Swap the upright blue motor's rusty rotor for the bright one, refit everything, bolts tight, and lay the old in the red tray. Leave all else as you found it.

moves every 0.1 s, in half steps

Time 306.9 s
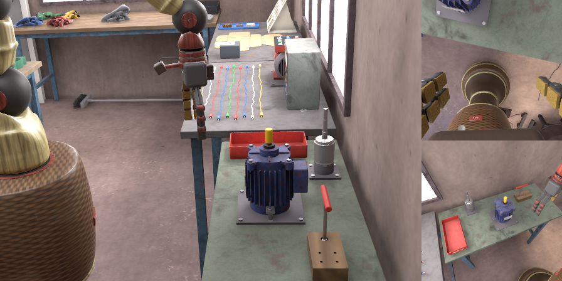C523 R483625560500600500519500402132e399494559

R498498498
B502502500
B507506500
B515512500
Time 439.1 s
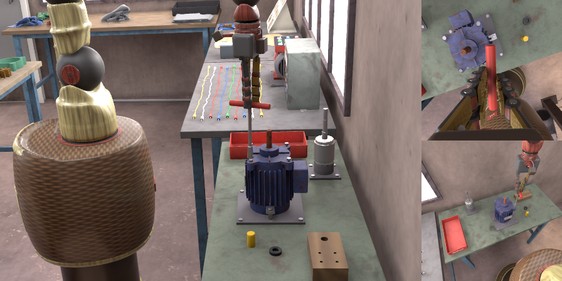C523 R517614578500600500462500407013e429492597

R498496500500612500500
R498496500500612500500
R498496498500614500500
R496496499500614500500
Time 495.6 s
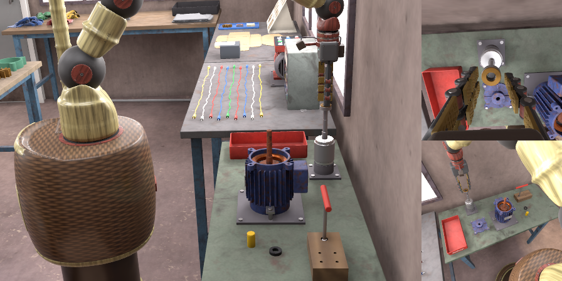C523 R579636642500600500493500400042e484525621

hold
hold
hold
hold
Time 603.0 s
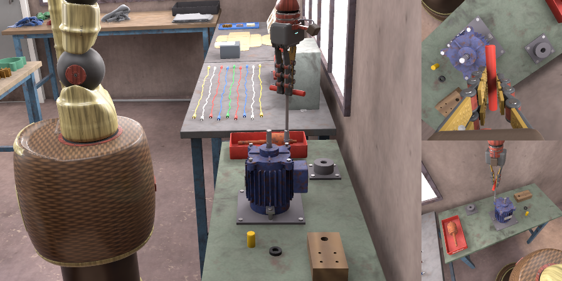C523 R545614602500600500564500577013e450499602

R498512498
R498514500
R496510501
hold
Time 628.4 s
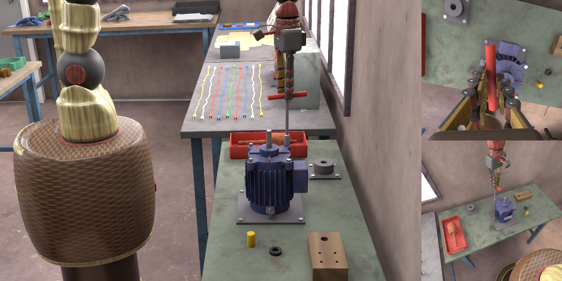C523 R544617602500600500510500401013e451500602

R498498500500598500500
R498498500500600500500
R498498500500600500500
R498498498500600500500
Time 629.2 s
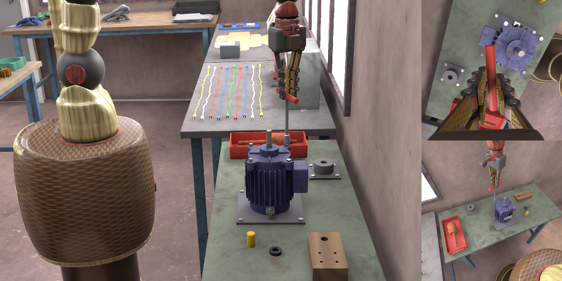C523 R544617602500600499404500473013e451500603

hold
hold
R498498498500508500500
hold
hold
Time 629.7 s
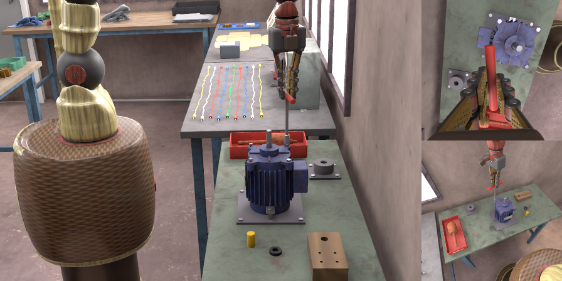C523 R544617603501600500402501482014e451500602

R498498498500492500500
R498496498500480500500
R498484498500482500500
R494472499500488500500
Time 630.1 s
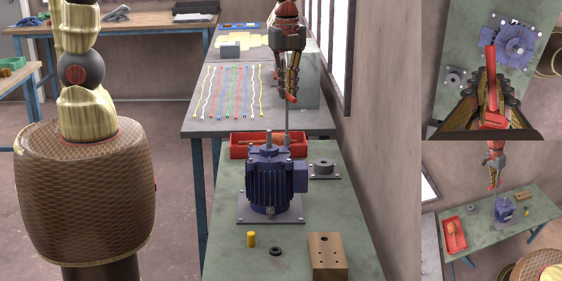C523 R544617602500600500404500473013e450499602

R474474500500482500500
R448486503500470500500
R434492503500462500500
R434492503500460500500
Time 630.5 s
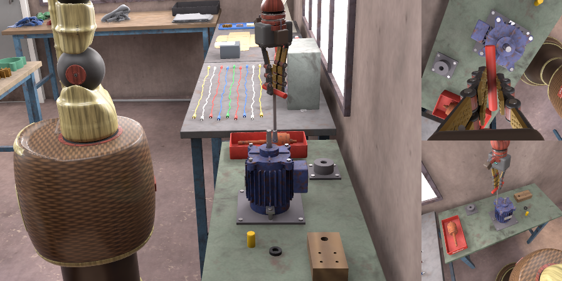C523 R534614603501600500412501452013e442496603

R436494503500460502500
R438496505500460502500
R442496504500464502500
R448496501500460502500
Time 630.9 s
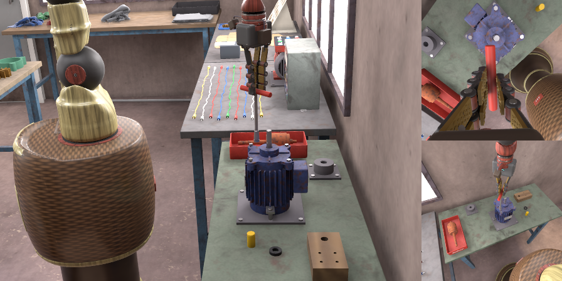C523 R521614604500600500429500429013e431493603

R468494501500434502500
R488496500500406500500
R498498498500392500500
R500498498500388500500
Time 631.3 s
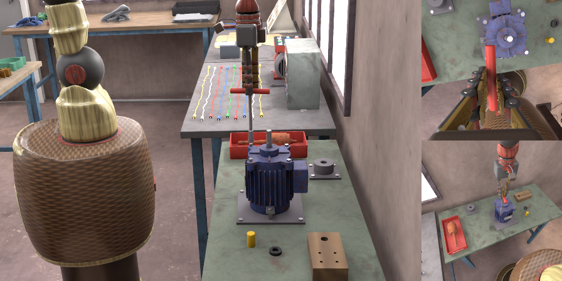C523 R519613604500600500480500402013e428492603

R498496498500388500500
R496496499500388500500
R496496499500386500500
R498496498500386500500
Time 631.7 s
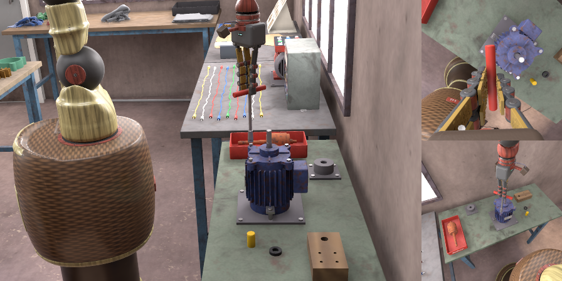C523 R519613604500600500558500419013e428492603

R500496498500388500500
R500496498502388500500
R498496498502386500500
R498496498500386500500
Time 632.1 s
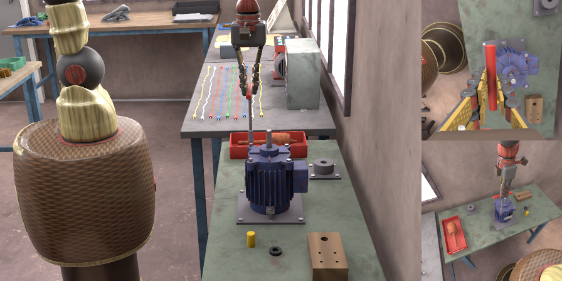C523 R519613604500600500600500498013e428492603

R498496498500388498500
R498496500500388498500
R498496498500386500500
R498496498500394500500
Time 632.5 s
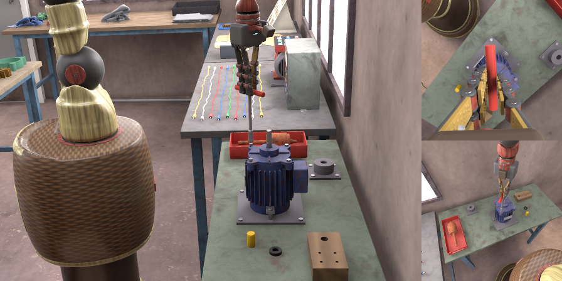C523 R519613604500600500569500572013e428492603

R498496498502434500500
R498496498502474500500
hold
hold
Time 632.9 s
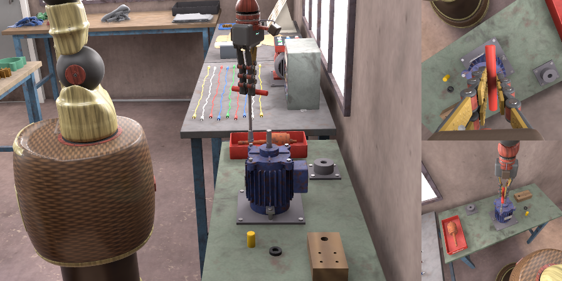C523 R519613604500600501554499584013e428492603

R498502500
R498508500
R498514498
R498516498
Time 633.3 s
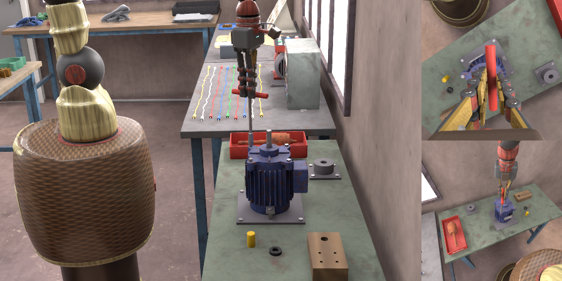C523 R519616604500600500554500584013e429492603

R498510498
hold
hold
R498498498500544500500
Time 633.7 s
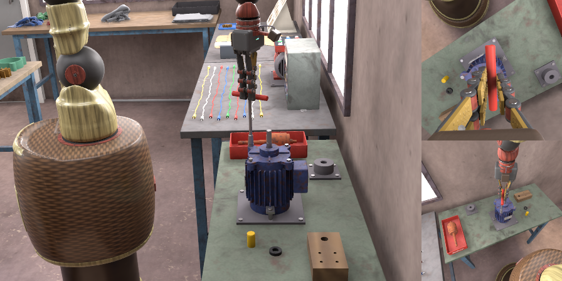C523 R519617604500600500556499583013e430493603

R498498498498586500500
R498498500498604500500
R498498500500606500500
R498498498500606500500
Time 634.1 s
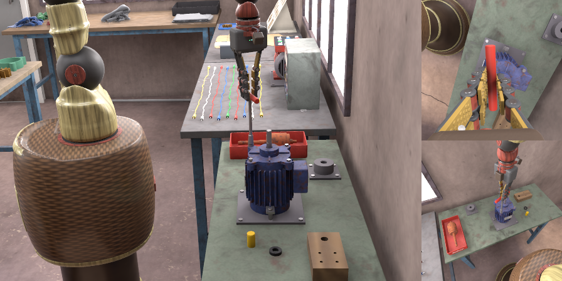C523 R519617604500600500598500521013e429493603

R498498498500606500500
R498498498500606500500
R498498498500606500500
R498498498500606500500
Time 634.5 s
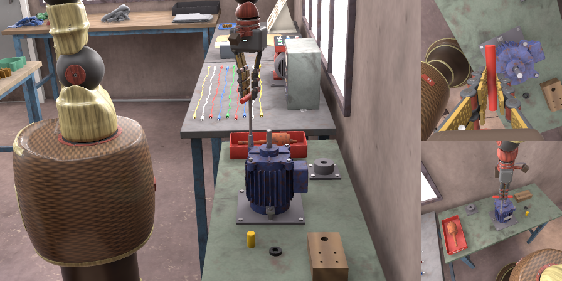C523 R519617604500600500590499456013e429493603

R498498498500608500500
R498498498500608500500
R498498498500606500500
R498498498502606500500
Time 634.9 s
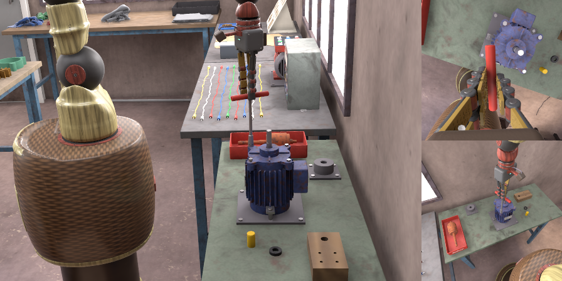C523 R519617604500600500523500403013e430493603

R498498500502606500500
R498498500500606500500
R498498500500606500500
R498498498500606500500
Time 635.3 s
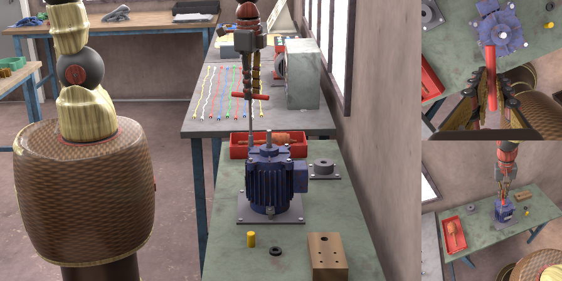C523 R519617604500600500448500414013e430493603

R498498498502606500500
R498498498502608500500
R498498500500608500500
R498498500500606500500
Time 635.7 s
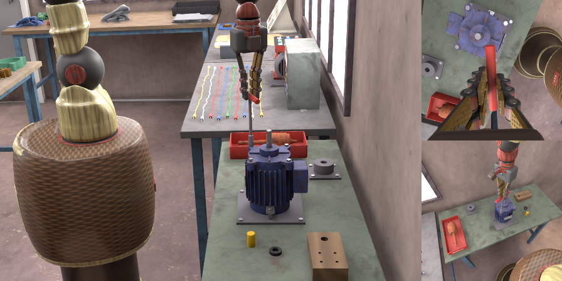C523 R519617604500600500406500467013e430493603

R498498500500606500500
R498498498500606500500
R498498498500606500500
R498498498500606500500
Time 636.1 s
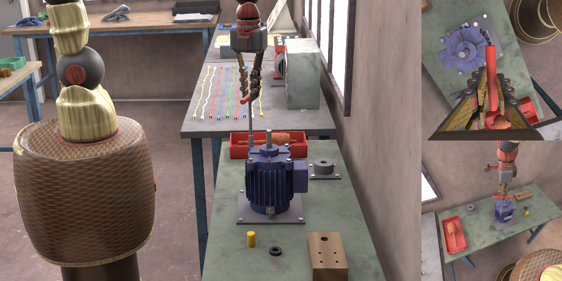C523 R519617604500600500414500551013e430493603

R498498498500606500500
R498498498500606500500
R498496498500600500500
R498484500500564500500
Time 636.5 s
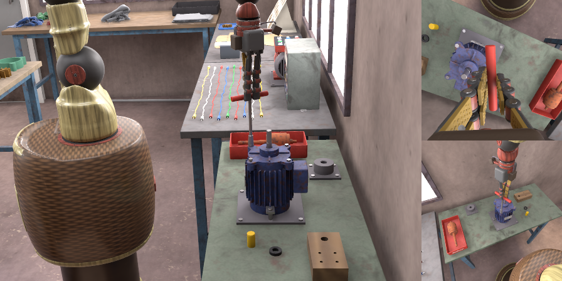C523 R519617604500600500469500595013e430493603

R498474500500516500500
R498476498500458498500
R498488498500414498500
R498496498500392500500
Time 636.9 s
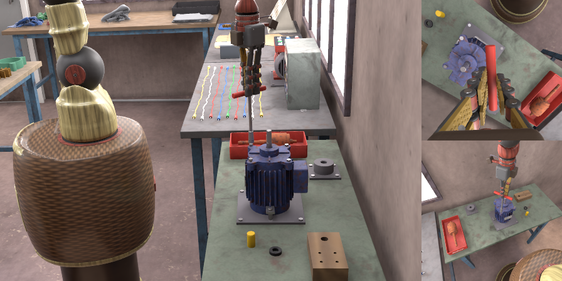C523 R519614604501600500437501577013e428492603

R500496500500388500500
R500496498500388500500
R498496498500388500500
R496496499500388500500
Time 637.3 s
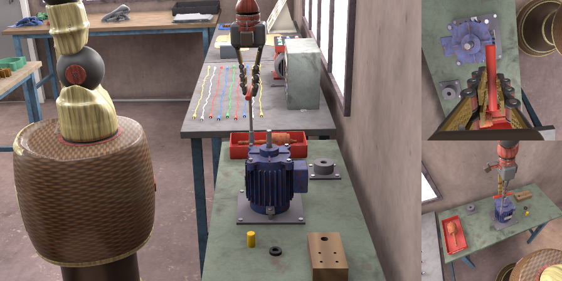C523 R519614604500600500401501516013e428492603

R496496499500388500500
R498496498500388500500
R500496498500388500500
R500496498500388500500
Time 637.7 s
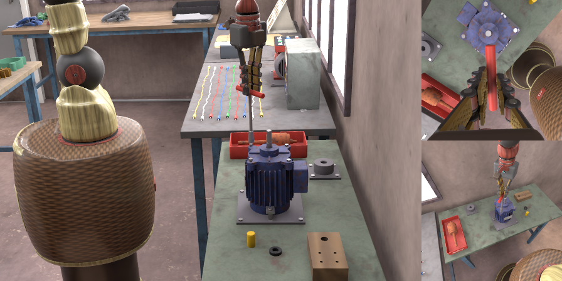C523 R519614604501600500421500439013e428492603

R498496498500388500500
R498496500500388500500
R498496500500388500500
R498498498500388500500
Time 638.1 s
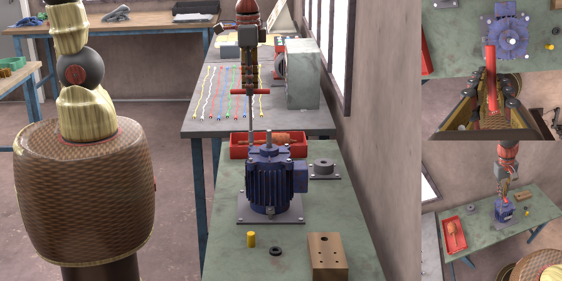C523 R519614604501600500501500400013e428492603

R498498498500386500500
R498496498500386500500
R498496498500388500500
R498496498500388500500
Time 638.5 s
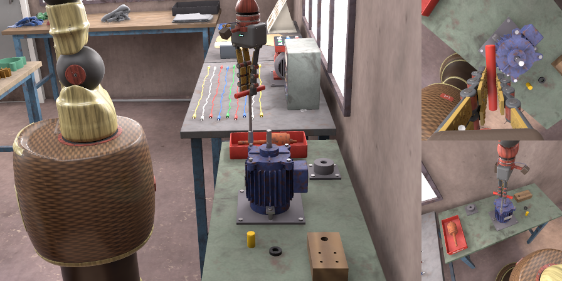C523 R519614604500600500574500433013e428492603

R498496498500388500500
R498496500500388500500
R498496500500388500500
R498496498500388500500
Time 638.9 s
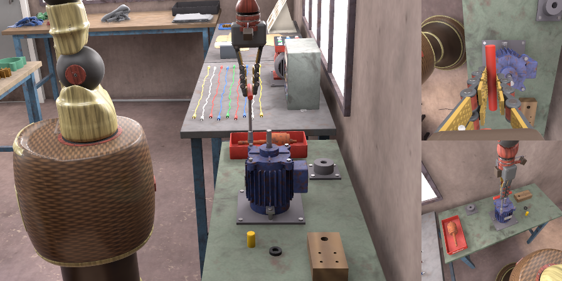C523 R519614604500600500600500508013e428492603

R498496498500388500500
R498496498502388500500
R498496498502394500500
R498496498500432500500
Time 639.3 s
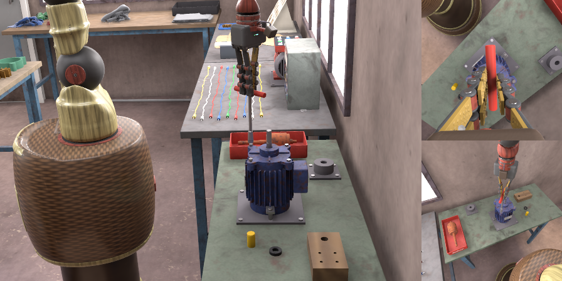C523 R519614604500600500566500575013e428492603

hold
hold
hold
R498502500
R500506500
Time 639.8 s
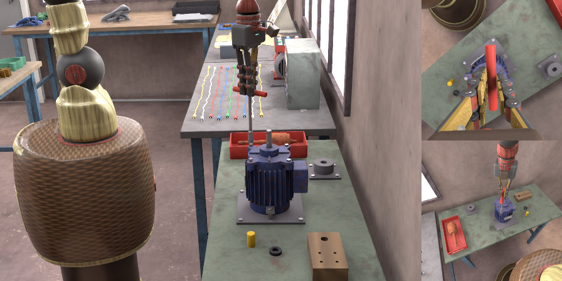C523 R519614604500600500563500578013e429492603

R500512500502498500500
R498514498
R496510499
hold
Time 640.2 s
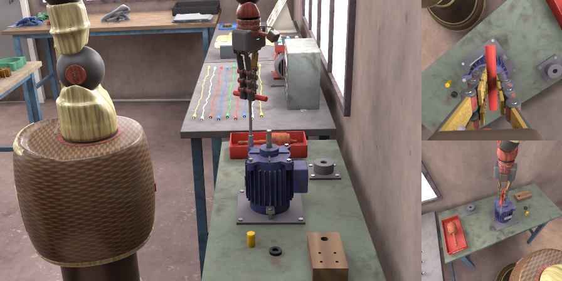C523 R519617604500600500562500578013e430493603

hold
R498498498500546500500
R500500498500592500500
R498500498500612500500
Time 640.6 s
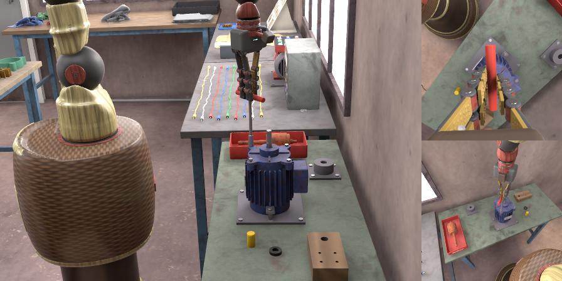C523 R519617604500600500578500563013e430493603

R498498498500612500500
R496498499500612500500
R496500499500612502500
R496500499500612502500
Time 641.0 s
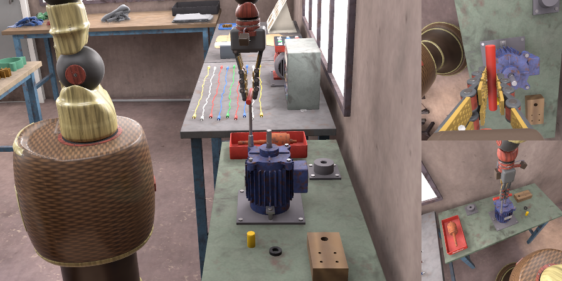C523 R519617604501600500597499476013e430493603

R498500498500612502500
R498498498500612500500
R498498498500612500500
R498498498502612500500
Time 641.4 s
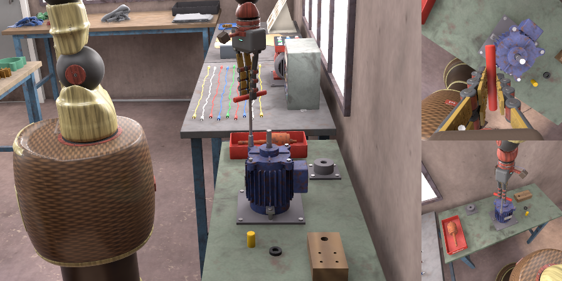C523 R519617604500600499549499413013e430493603

R498498498502614500500
R498498500500614500500
R498498500500612500500
R498498500502612500500
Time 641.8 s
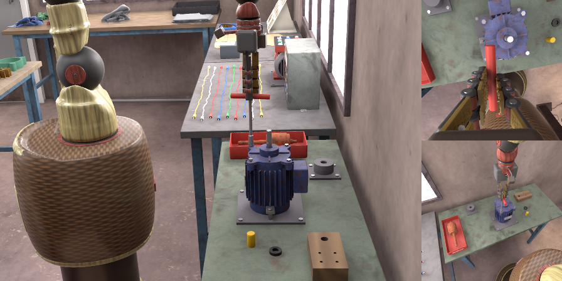C523 R519617604500600499469499405013e430493603

R498498498502612500500
R498498498502612500500
R498498498500612500500
R498498500500612500500
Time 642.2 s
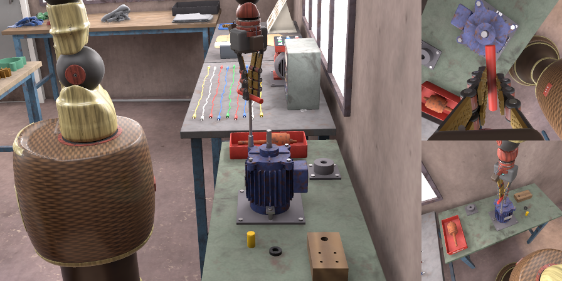C523 R519617604500600500409500458013e430493603

R498498500500612500500
R498498500500612500500
R498498498500614500500
R498498498500614500500
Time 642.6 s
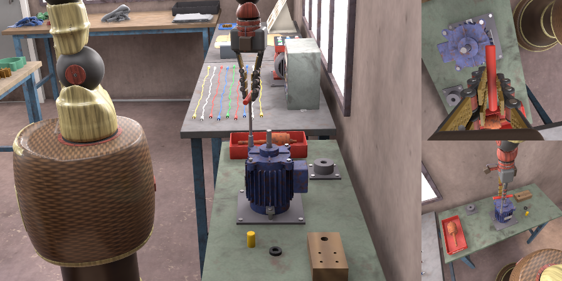C523 R519617604500600500407500538013e430493603

R498498498500612498500
R498498500500612498500
R498496500500604500500
R498486498500566500500
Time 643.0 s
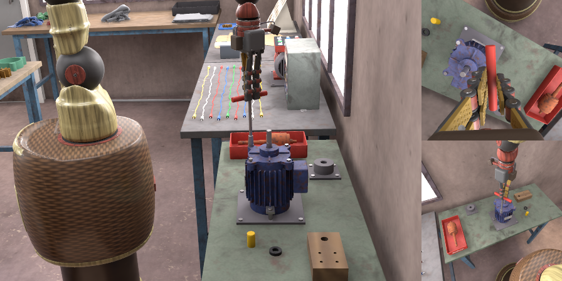C523 R519617604500600500455500589013e430493603

R498474498502518500500
R498474498502460498500
R498486498500414498500
R498496498500392500500
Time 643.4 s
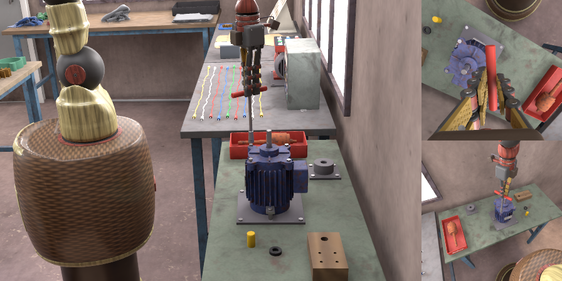C523 R519614604501600500445500583013e428492603

R500498500500388500500
R500496500500388500500
R498496498500388500500
R496496499500388500500
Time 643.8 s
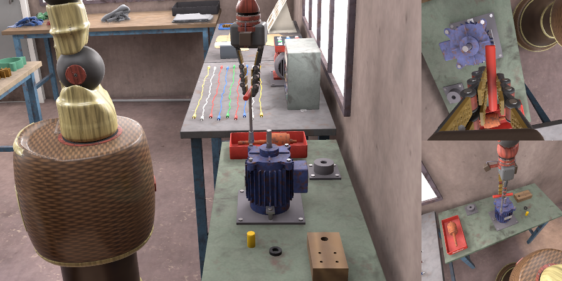C523 R519614604500600500401500517013e428492603

R498496498500388500500
R498496498502388500500
R498496498502388500500
R498496498500388500500
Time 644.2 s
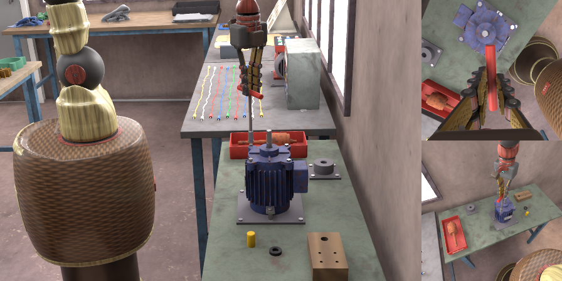C523 R519614604500600500421500439013e428492603

R498496498500388500500
R498496500500386500500
R498496498500386500500
R498496498500388498500
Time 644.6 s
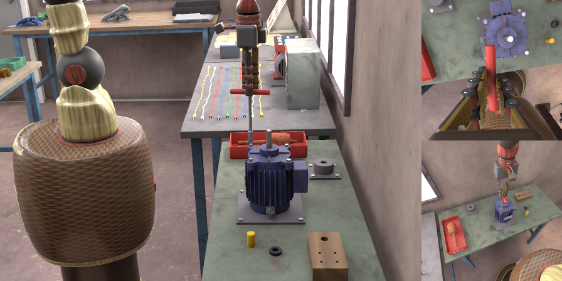C523 R519614604500600500491500400013e428492603

R498496498502388500500
R498496498500388500500
R500498498500388500500
R498498500500388500500
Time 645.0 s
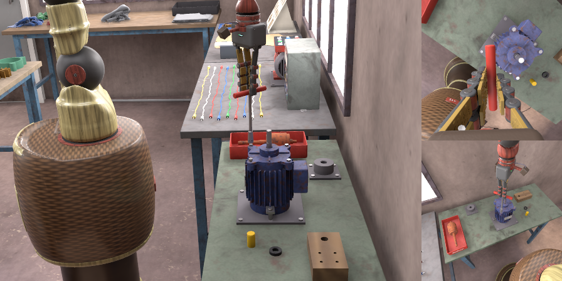C523 R519614604500600500567500425013e428492603

R498496500500388500500
R498496498500388498500
R498496498502388500500
R498496498502388500500
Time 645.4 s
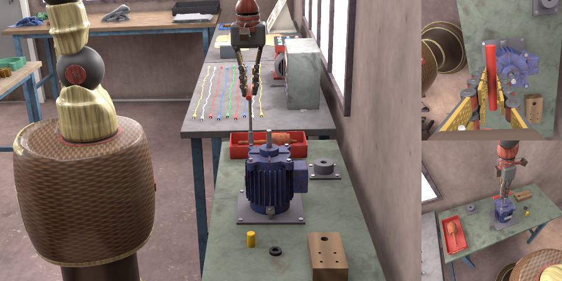C523 R519614604500600500600500498013e428492603

R498496498500388500500
R498496498500386498500
R498496500500394500500
R498496498500434500500
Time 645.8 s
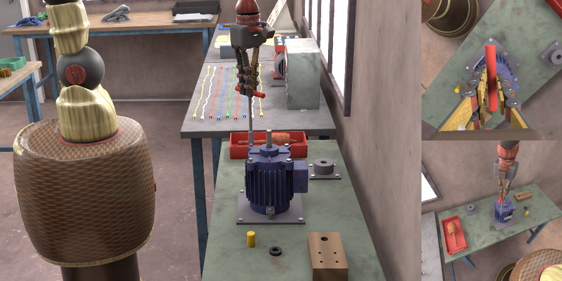C523 R519614604500600500571500571013e428492603

R498496498500476500500
hold
hold
R498502500
